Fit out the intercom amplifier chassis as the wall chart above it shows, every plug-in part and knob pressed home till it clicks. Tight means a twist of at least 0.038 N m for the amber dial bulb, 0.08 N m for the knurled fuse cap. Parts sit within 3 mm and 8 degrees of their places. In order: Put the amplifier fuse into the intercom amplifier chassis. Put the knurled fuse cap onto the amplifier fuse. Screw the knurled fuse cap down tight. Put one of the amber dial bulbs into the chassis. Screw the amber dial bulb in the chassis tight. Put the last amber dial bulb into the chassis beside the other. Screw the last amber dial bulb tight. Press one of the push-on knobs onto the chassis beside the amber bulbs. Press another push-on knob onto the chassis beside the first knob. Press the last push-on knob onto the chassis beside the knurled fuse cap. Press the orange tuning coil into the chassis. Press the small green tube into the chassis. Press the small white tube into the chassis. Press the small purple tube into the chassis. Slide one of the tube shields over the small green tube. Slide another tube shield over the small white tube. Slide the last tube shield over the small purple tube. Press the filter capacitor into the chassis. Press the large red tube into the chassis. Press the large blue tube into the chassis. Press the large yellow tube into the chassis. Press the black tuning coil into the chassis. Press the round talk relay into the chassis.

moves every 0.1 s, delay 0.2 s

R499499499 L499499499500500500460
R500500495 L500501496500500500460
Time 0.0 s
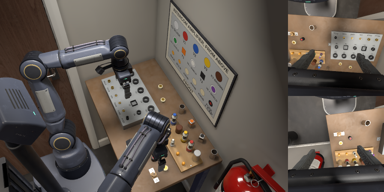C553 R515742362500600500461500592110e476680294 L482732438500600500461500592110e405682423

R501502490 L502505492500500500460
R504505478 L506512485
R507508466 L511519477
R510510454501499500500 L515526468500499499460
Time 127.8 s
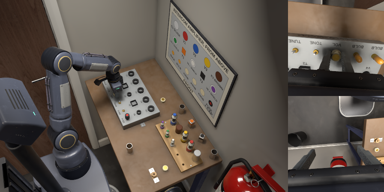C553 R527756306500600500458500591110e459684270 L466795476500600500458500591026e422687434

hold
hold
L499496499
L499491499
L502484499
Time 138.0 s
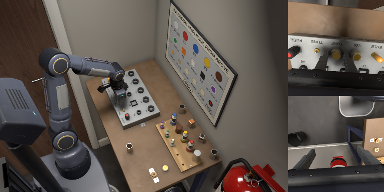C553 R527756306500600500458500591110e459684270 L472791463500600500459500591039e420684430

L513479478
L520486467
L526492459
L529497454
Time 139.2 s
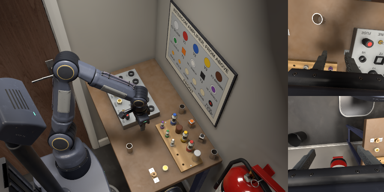C553 R527756306500600500458500591110e459684270 L503784416500600500459500591046e437684423

L529505453
L530506453
L529508455
L528511457
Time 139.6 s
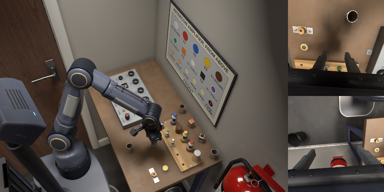C553 R527756306500600500458500591110e459684270 L516787396500600500459500591046e452688416

L526516459
L522519466
L515522475
L508520486
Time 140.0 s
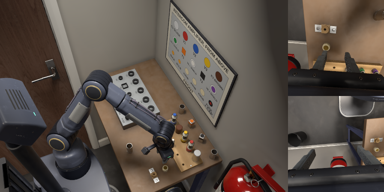C553 R527756306500600500458500591110e459684270 L527793379500600501459499591046e466694406

L503516494
L500509499
L499503501
hold
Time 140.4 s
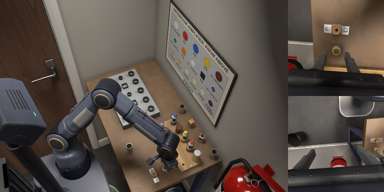C553 R527756306500600500458500591110e459684270 L530800375500600500459500591046e471697402

hold
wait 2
L499503501
L498507501
L498513502
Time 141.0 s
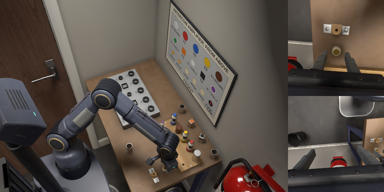C553 R527756306500600500458500591110e459684270 L530800375500600500459500591046e471697403

L499516501
L499513501
L499508500
L499503500
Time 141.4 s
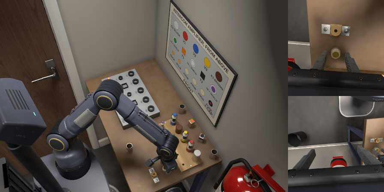C553 R527756306500600500458500591110e459684270 L530806376500600500459500591046e473700402

L499501500
hold
L499499500500500500460
L499499500500500500460
L499499500500500500460
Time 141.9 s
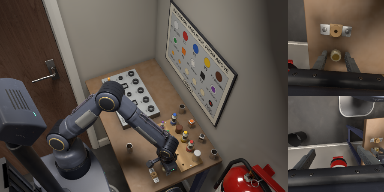C553 R527756306500600500458500591110e459684270 L530807376500600500459500591046e474700402

hold
L499499500500500500461
hold
hold
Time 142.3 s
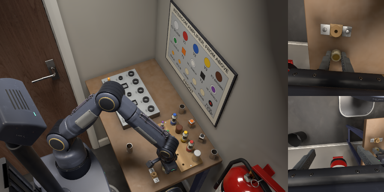C553 R527756306500600500458500591110e459684270 L530807376500600500459500591026e474700402

hold
L498497501
L498491501
L497483504
L494474508
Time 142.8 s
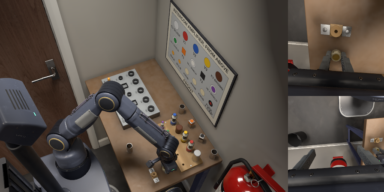C553 R527756306500600500458500591110e459684270 L530806376500600500459500591025e473699402

L489470516
L483471523
L477476531
L473478538
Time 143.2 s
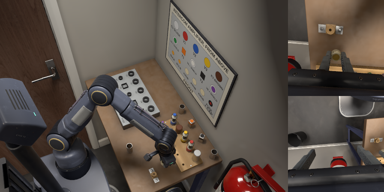C553 R527756306500600501458500591110e459684270 L526795382500600500459500591025e465693407

L470482543
L468486544
L467489545
L467490545
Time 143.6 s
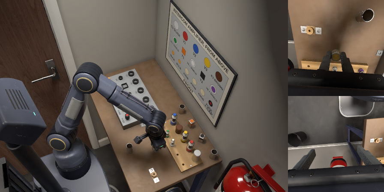C553 R527756306500600501458500591110e459684270 L514787398500600500459500591025e450687416

L468491545
L468492545
L469492544
L468491545
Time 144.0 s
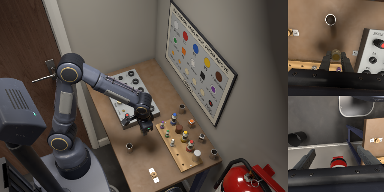C553 R527756306500600500458500591110e459684270 L501784417500600500459500591025e434684423

L468491545
L468492544
L469494542
L472499539
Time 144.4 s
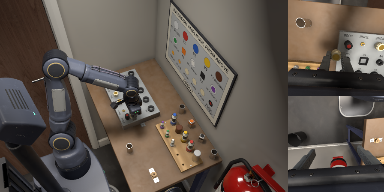C553 R527756306500600500458500591110e459684270 L488780436500600500459500591025e421683426

L477507532
L485517522
L491520512
L496516505
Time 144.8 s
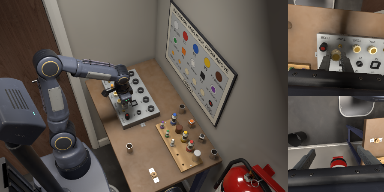C553 R527756306500600500458500591110e459684270 L479783450500600500459500591025e417683426

L498508501
L499503499
hold
hold
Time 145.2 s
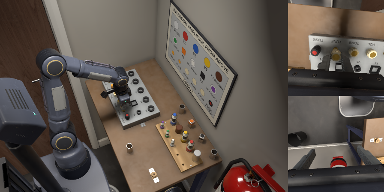C553 R527756306500600500458500591110e459684270 L478788451500600500459500591025e419683427

hold
L499502499
L499506499
L499508499
L499507500
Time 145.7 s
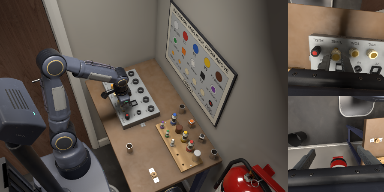C553 R527756306500600500458500591110e459684270 L478789451500600500459500591025e420684428

L499505500
L499504500
L499504499
L499505499
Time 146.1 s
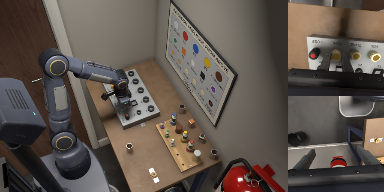C553 R527756306500600500458500591110e459684270 L478792451500600500459500591025e421684428

L499505500
L499505500
L499504499
L499504499
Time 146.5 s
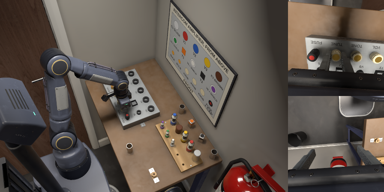C553 R527756306500600500458500591110e459684270 L478794451500600500459500591025e423684429

L499505500
L499506500
L499506499
hold
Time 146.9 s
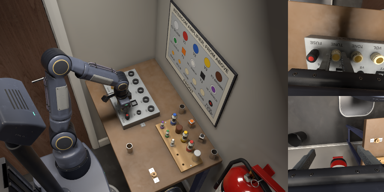C553 R527756306500600500458500591110e459684270 L478795451500600500459500591025e423684429

L499502499
L499499499
L499498499
hold
hold
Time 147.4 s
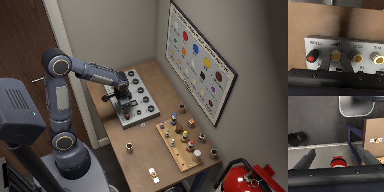C553 R527756307500600500458500591110e459684270 L478795451500600500459500591025e423684429

L499498499500500500513
hold
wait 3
L499499500
L499499500
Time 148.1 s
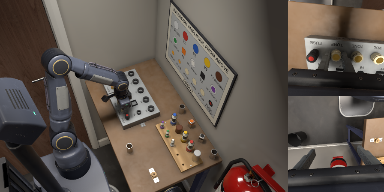C553 R527756306500600500458500591110e459684270 L478795451500600500459500591038e423684429

L499494500
L500488500
L503479499500499499500
L508474498500499499504
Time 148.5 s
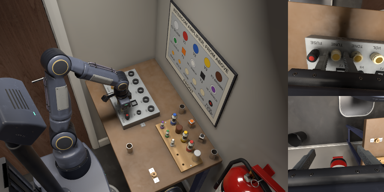C553 R527756306500600500458500591110e459684270 L478793451500600500459500591038e421684428

L521473496501499499500
L533478493501499499500
L545483491501498498500
L551488490500498498500
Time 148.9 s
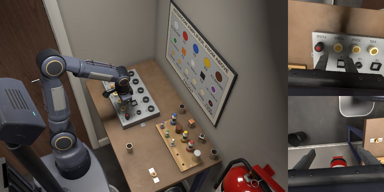C553 R527756306500600500458500591110e459684270 L484783450501600501457499590038e421683427

L552492490501498498500
L554494490501498498500
L552496490501498498500
L552497490501498497500
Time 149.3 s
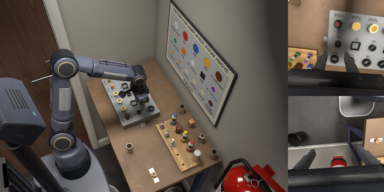C553 R527756306500600500458500591110e459684270 L506778446503600502455499589042e437686428

L554497490
L554497491501499498500
L553499490501498498500
L553500490501498497500
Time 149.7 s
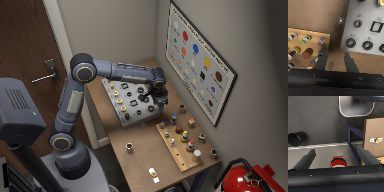C553 R527756306500600500458500591110e459684270 L528777442506600503453500588042e454693426

L553503490501498497500
L552507491501498497500
L544513493501498498500
L537518494501499498500
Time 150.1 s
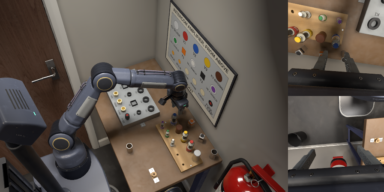C553 R527756306500600500458500591110e459684270 L551778437508600505450500587042e472704423

L526523495502499497500
L515524497502498497500
L506518499
L501511501
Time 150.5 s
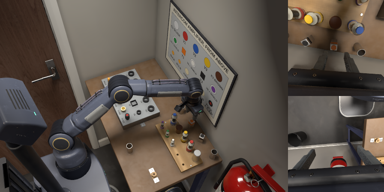C553 R527756306500600500458500591110e459684270 L565786435511599507448500585042e482715420

L499505501
L499502501
hold
hold
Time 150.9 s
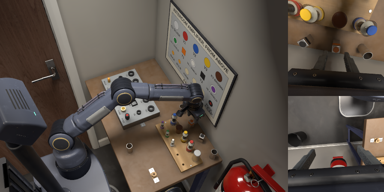C553 R527756306500600500458500591110e459684270 L566791435512599508447500585042e483716420

L498502499
L497505498
L497512499
L498517500
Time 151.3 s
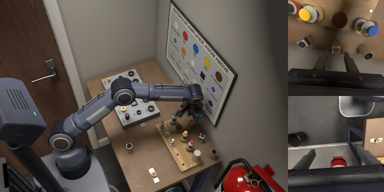C553 R527756306500600500458500591110e459684270 L566792434512599508447500585042e483716420

L498519500
L499517500
L499512500
L499507500
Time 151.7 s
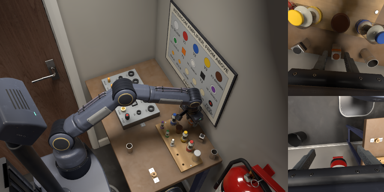C553 R527756306500600500458500591110e459684270 L566800434512599508447500585042e484718420

L499502500
hold
L499499500500500500460
L499499500500500500460
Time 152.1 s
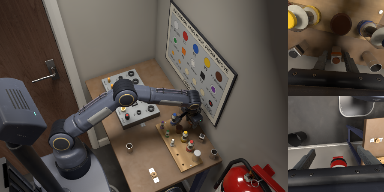C553 R527756306500600500458500591110e459684270 L566802434512599508447499585042e485719420

L499499500500500500460
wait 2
L498499500500500499467
hold
L499499500500500500500
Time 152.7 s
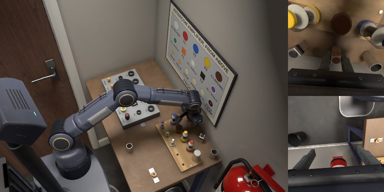C553 R527756306500600500458500591110e459684270 L566802434512599508447499585023e485719420

hold
L499494500
L498486501
L498472501500501500500
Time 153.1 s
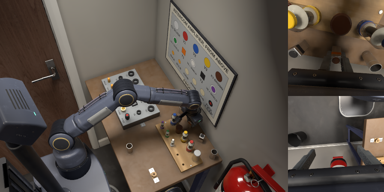C553 R527756306500600500458500591110e459684270 L566802434512599508447500585023e485718420

L497460501
L495451503500501500500
L491448505500502500500
L487454507
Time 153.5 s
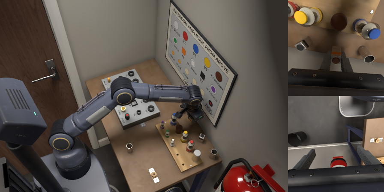C553 R527756306500600500458500591110e459684270 L565789435512599508448500585023e481713420

L482462511500501500500
L475475516500501500500
L467487521500501500500
L459496526500502500500
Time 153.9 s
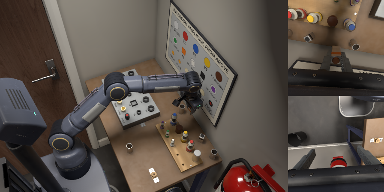C553 R527756306500600500458500591110e459684270 L559771438512599507450500587023e473705422

L455501529
L452503531500501500500
L451503531500501501500
L451503532500502501500
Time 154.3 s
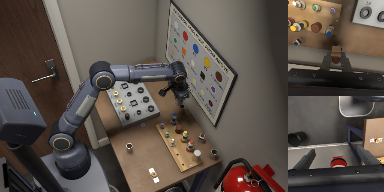C553 R527756306500600500458500591110e459684270 L543770450513599507452500588023e458696428

L452503531
L451503531500501500500
L451503531500501500500
L451503531500502500500
